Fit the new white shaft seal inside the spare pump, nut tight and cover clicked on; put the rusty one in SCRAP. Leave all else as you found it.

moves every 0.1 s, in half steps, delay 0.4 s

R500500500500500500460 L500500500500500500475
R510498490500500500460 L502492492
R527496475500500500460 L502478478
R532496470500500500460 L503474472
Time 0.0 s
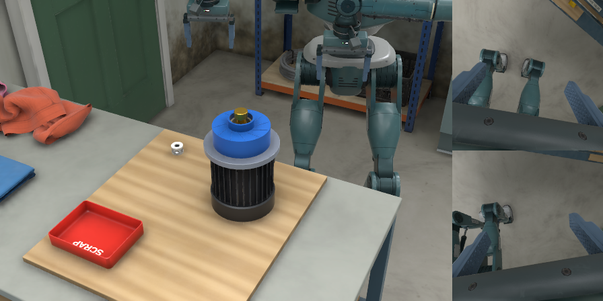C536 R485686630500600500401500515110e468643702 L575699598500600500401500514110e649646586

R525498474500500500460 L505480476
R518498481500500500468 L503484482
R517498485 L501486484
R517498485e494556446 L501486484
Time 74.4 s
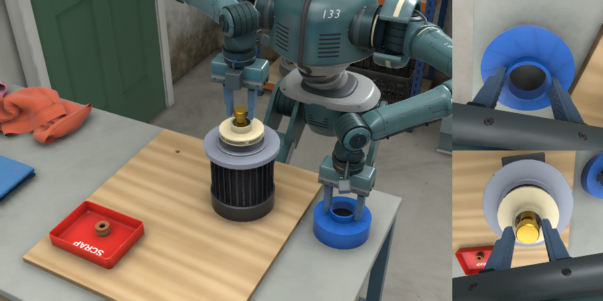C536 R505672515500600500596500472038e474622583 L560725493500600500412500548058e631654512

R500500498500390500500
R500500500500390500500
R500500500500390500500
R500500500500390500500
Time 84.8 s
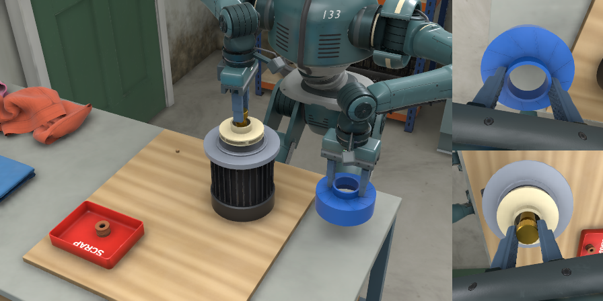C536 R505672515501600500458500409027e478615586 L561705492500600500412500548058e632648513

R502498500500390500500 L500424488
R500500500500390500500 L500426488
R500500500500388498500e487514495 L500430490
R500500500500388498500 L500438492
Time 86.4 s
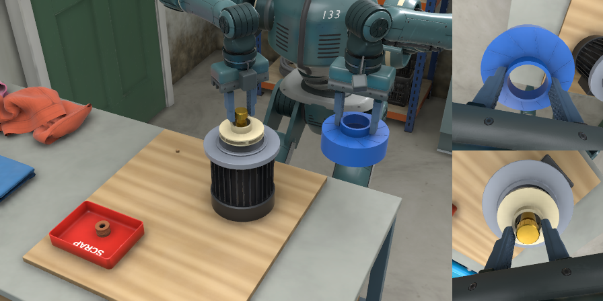C536 R505672515500600500585500553037e472627582 L560663485500600500412500548058e624631516

R500500500502390500500e499508496
R500500500502388500500
R500500500500388498500
R500502500500390498500
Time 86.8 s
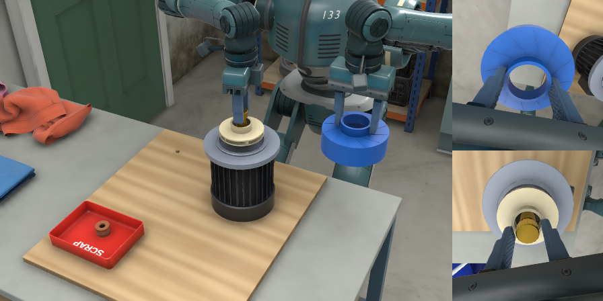C536 R505672515500600500518500598037e470630581 L560662485500600500412500548058e624631516

R500500500500390500500
R502500500500390500500
R500500500500390500500
R500500500500390500500
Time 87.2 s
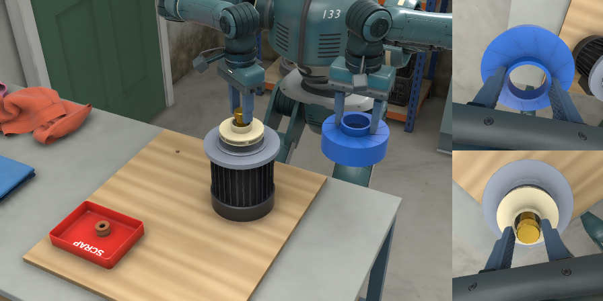C536 R505672515501600500439500579037e470633580 L560662485500600500412500548058e624631516

R500500500500398500500
R502500500500436500500
R500500500500478500500
hold
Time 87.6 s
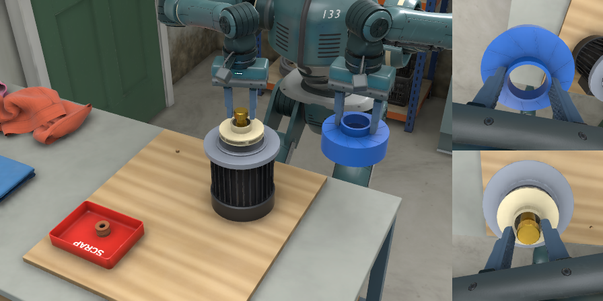C536 R505672515500600500400500508037e469635579 L560662485500600500412500548058e624631516

R500500500500500500500
hold
R500500500500508500463
R500500500500546500500e501488504
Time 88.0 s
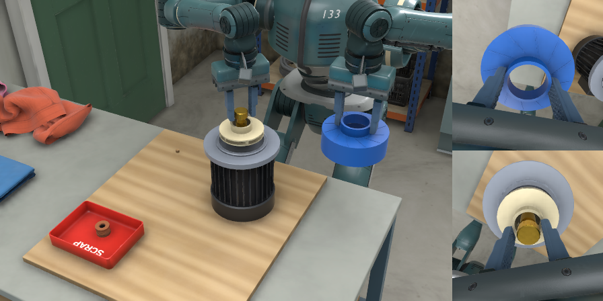C536 R505672515500600500405500469037e469637578 L560662485500600500412500548058e624631516

R500500500500588500500
R502498502500606500500
R502498502500610500500
R502498502500610500500
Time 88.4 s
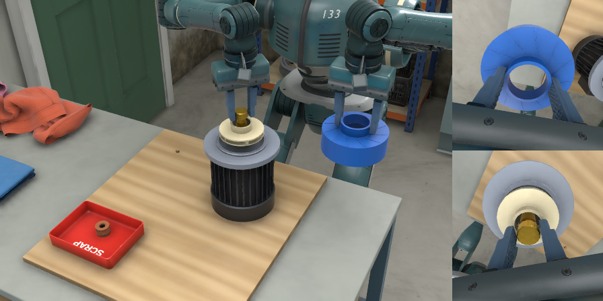C536 R505672515500600500403500476029e469637578 L560662485500600500412500548058e624631516

R502500502500610500500
R502498500500612500500
R504498501500612502500
R504500501500610502500e507482505
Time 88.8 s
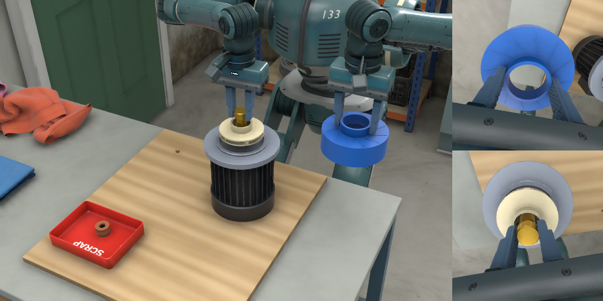C536 R504672515501600500415501552028e469634579 L560662485500600500412500548058e624631516

R504500501500610500500
R504500501500610500500
R504500499500610500500
R502500498500610500500
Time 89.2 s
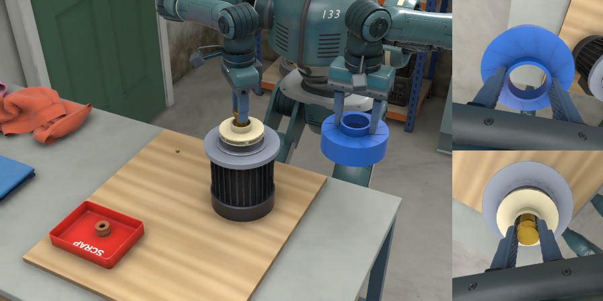C536 R504672515500600500472500596028e470632580 L560662485500600500412500548058e624631516

R502500498500610500500
R502500498500610500500e509480504
R503500496500610500500
R501500496500610502500
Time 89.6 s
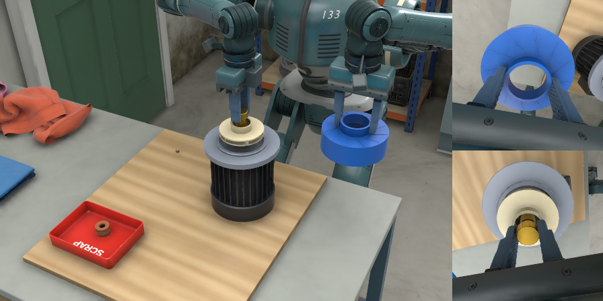C536 R504672515500600500561500579028e470629581 L560662485500600500412500548058e624631516

R501500496500610502500
R501500496500612502500
R499500496500610502500
R498500498500610502500e515478505
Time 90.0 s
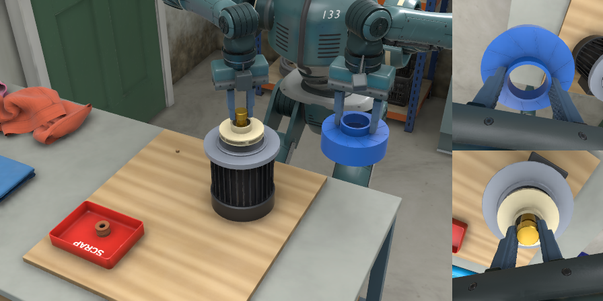C536 R505672516501600500598500519028e472626582 L560662485500600500412500548058e624631516

R498500498500612502500
R496500497500612502500
R498500500500608500500
R500500500502584500500
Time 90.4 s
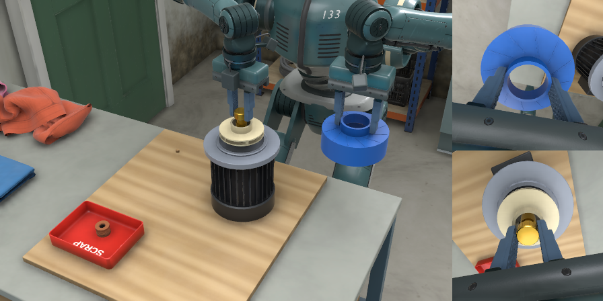C536 R505673515501600500580499440028e473622583 L560662485500600500412500548058e624631516

R500500500500484500500
hold
hold
hold
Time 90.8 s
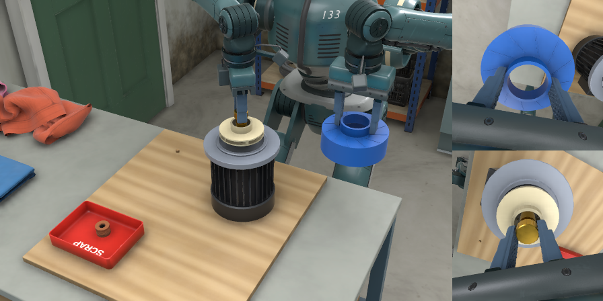C536 R505673515500600500505500400028e476618585 L560662485500600500412500548058e624631516

hold
R500498500500498500519
hold
hold
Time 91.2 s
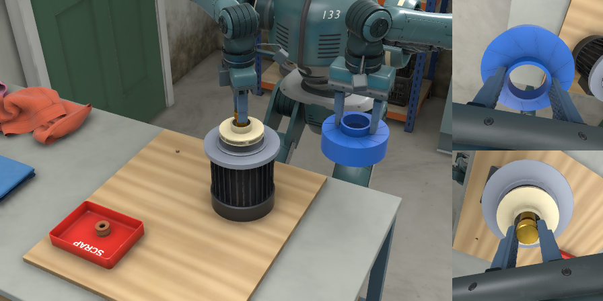C536 R505673515501600499518499402027e476619585 L560662485500600500412500548058e624631516

R500496500
R500478500
R495458505 L498498502
R473456523500500502500 L480494510
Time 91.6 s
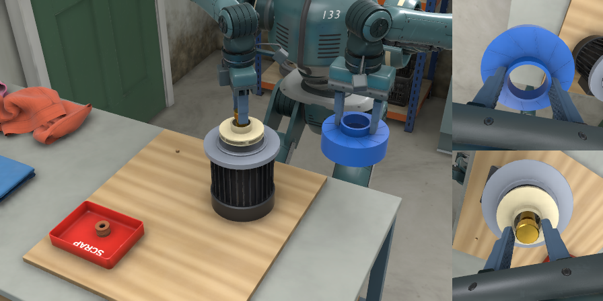C536 R505672515501600499519499402038e476619585 L560662485500600500412500548058e624631516

R446464547500500502534 L457490522
R427480563 L430484537
R419494570 L411480548e433468508
R417502572502500500500e435494573 L402480553e424458516
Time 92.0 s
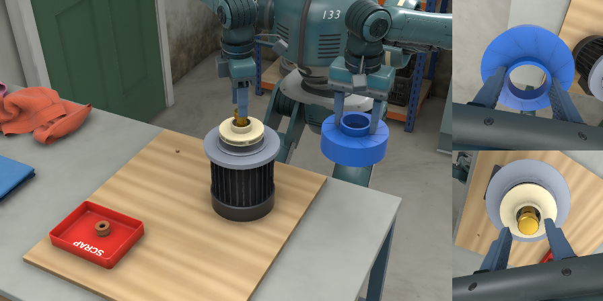C536 R504666516500600499519499402046e476617585 L559662485500600500412500548058e624631516

R417502572e441498574 L402480553e419466517
R419502570e443506575 L405486551e417480517
R422502568e447512575 L405490551e415486518
R424502567e454516573 L407494549e414490522
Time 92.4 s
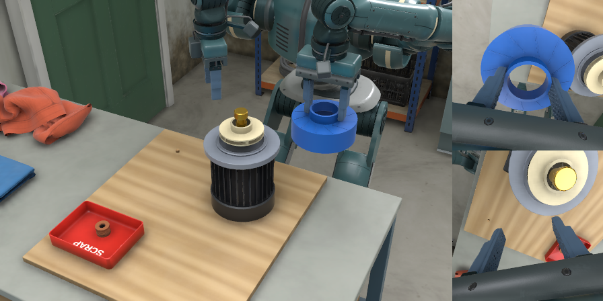C536 R488663530500600499519499402070e464614598 L543659494501600500412500548058e613627516

R429502564e461518568 L412496546e417494527
R439500551e471518556 L425498539
R454500538e480514543 L443500532
R471500525e486510528 L463500521
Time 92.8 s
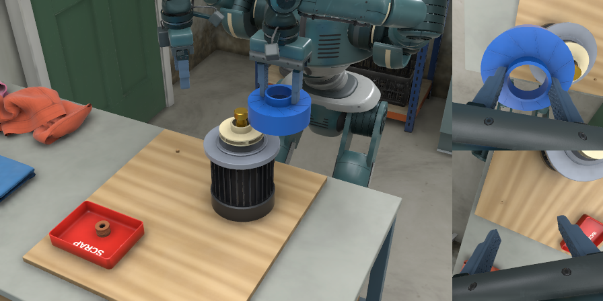C536 R470663546500600499519499402080e451615616 L522656506501600500412500548058e595621521

R482500517e493506517 L477500512
R492500509 L489500504
R498500502
hold
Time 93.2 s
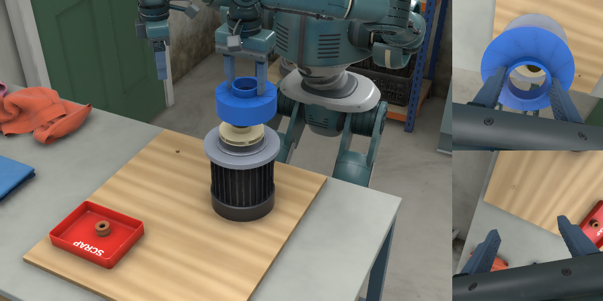C536 R459664556500600499519499402080e444619629 L508656513501600500412501548058e579620526

hold
L502518502
L503540505
L504556503
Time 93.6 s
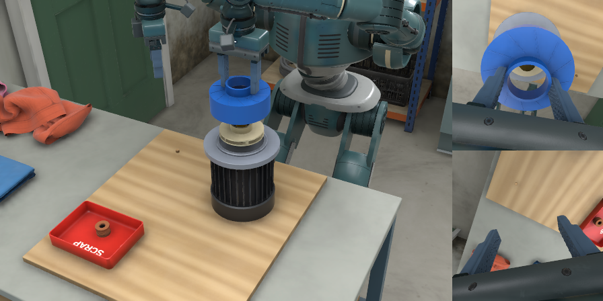C536 R457664558499600500519500402080e443620631 L505656515500600500412500548058e576621528

L502564500
L500560500
L500548500
L500538500
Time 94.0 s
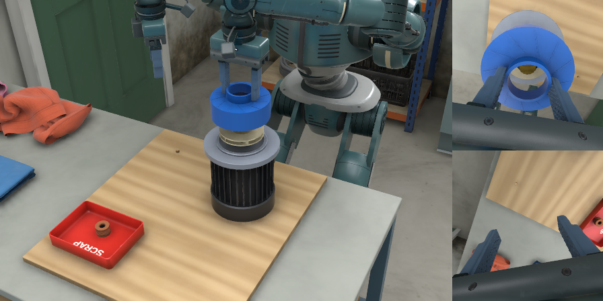C536 R457664558499600500519500402080e443619631 L505662515500600500412500548058e578622526

L500530500
L500528500
L500528500
L500530500
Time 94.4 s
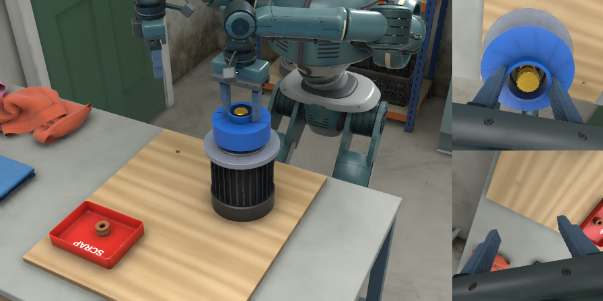C536 R457664558499600500519500402080e443619631 L505674515500600500412500548058e580627522

L500538500
L500538500
hold
L500534500504502499500
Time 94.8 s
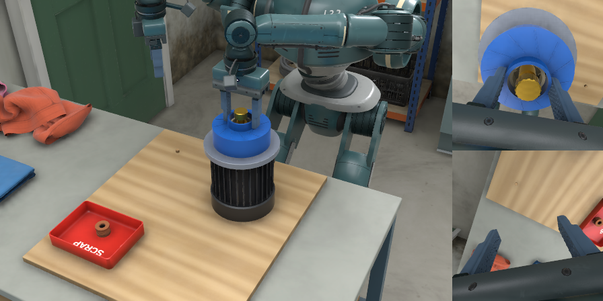C536 R457663558499600500519500402080e443619631 L505678515500600499412500548058e580629521

hold
L500530500
L500522500
L500512500
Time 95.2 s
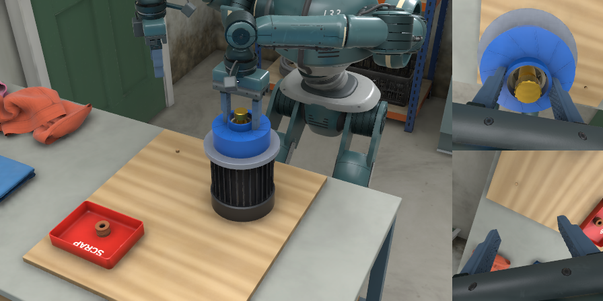C536 R457664558499600500519500402080e443619631 L505679515499600499412500547059e580630521

L500504500
L500498500
L500496500
hold
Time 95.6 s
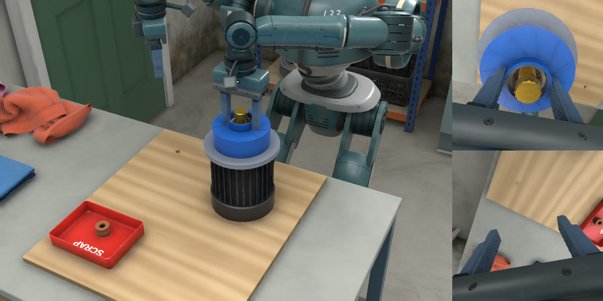C536 R457664558499600500519500402080e443620631 L505679515499600499412500547058e580630521

hold
L500498500500500500523
hold
hold
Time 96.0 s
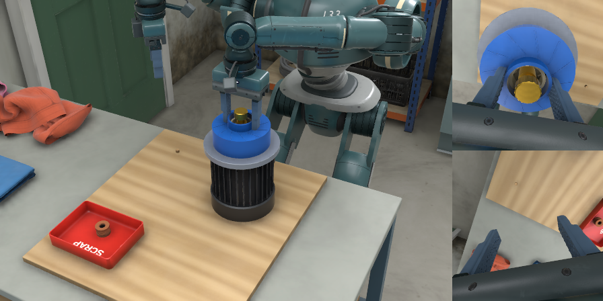C536 R457664558499600500519500402080e443620631 L505679515500600500412500548058e580630521

L500498500
L500482500e498486508
L504458501
L516434499
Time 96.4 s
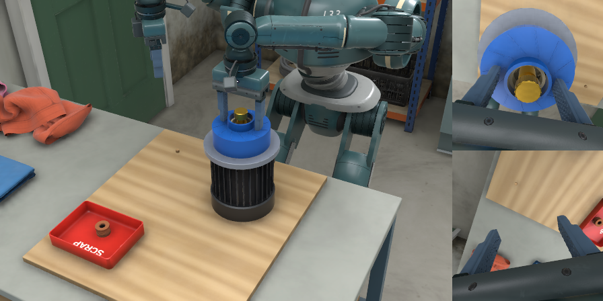C536 R457664558499600500519500402080e443619631 L505678515500600500412500548078e580630521

L536428495500502500509
L567450490
L594480487
L600494487e599494480
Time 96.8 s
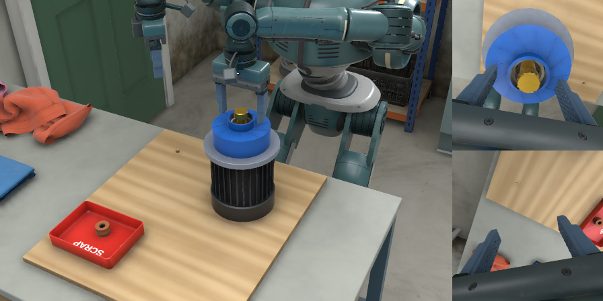C536 R457664558499600500519500402080e443619631 L506672515500600500412500548081e580627522

L594498487e590498489
L577498490e574504494
L561498491e556506496
L540500495e537502499
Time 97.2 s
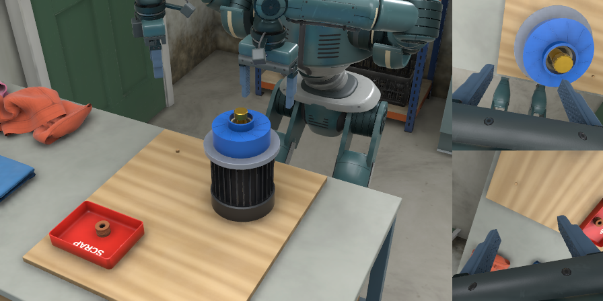C536 R457664558499600500519500402080e443620631 L519663513500600500412500548090e593623520

L525500499
hold
L502500498
hold
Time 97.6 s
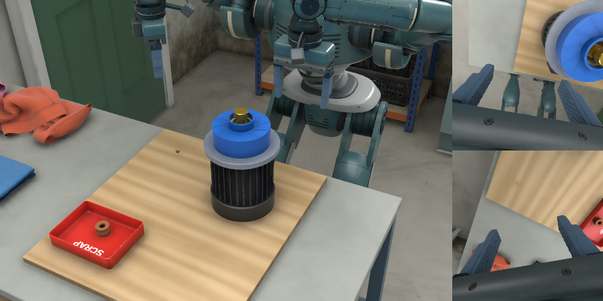C536 R457664558499600500519500402080e443620631 L537662511500600500412500548090e610623518

hold
hold
hold
hold
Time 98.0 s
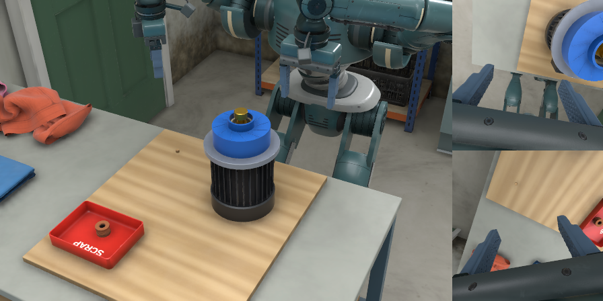C536 R457664558499600500519500402080e443619631 L540662511500600500412500548090e613623518

hold
hold
hold
hold
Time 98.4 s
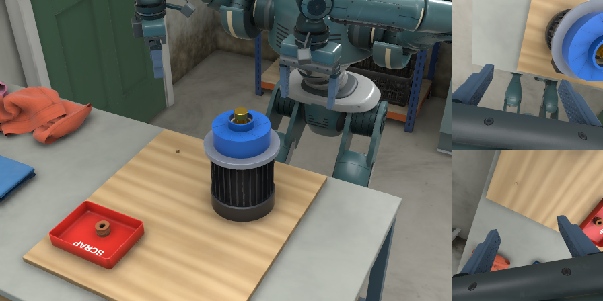C536 R457664558499600500519500402080e443619631 L540662511500600500412500548090e613623518

hold
hold
hold
hold
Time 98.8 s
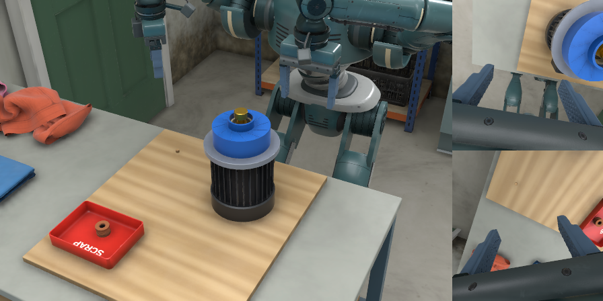C536 R457664558499600500519500402080e443619631 L540662511500600500412500548090e613623518

hold
hold
hold
hold
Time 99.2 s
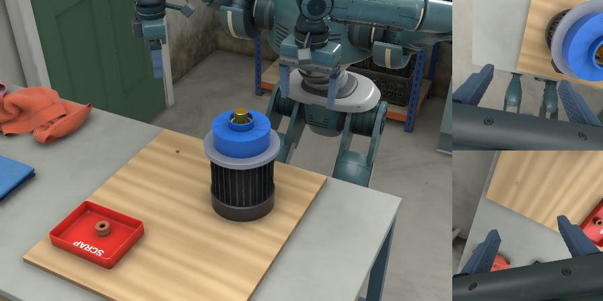C536 R457664558499600500519500402080e443619631 L540662511500600500412500548090e613623518

done
